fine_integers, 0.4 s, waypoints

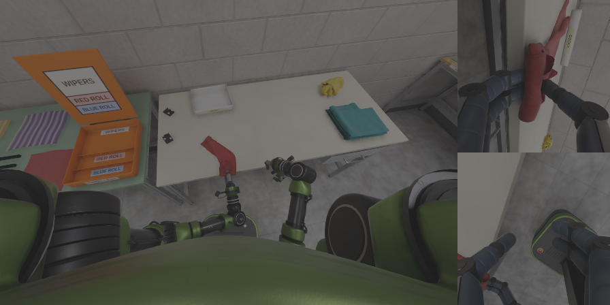R 381 -231 882, 14 2 -99, -75 -65 -12, 43, tips 0 -30 145, 12 29 147, -12 29 147. L 394 5 820, 92 16 -37, 36 7 93, 16, tips 0 16 145, 12 -16 147, -12 -16 146. Base. Head 0 62. Camera 96 -1 1645, 47 0 -88, 0 -100 0
38149,-23083,88165,-27789,12851,-1778,4252,0,-3046,14519,1152,2907,14690,-1151,2924,14678,39402,531,82021,13650,16343,11039,1559,0,1622,14545,1152,-1647,14673,-1152,-1648,14650,0,0,0,-1,10817

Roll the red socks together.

38154,-23091,88159,-27791,12851,-1776,4199,0,-3068,14513,1152,2855,14738,-1151,2853,14606,39154,487,81444,13655,16351,11032,0,0,841,14554,1151,-829,14684,-1152,-882,14661,-22,-4,0,1,10816
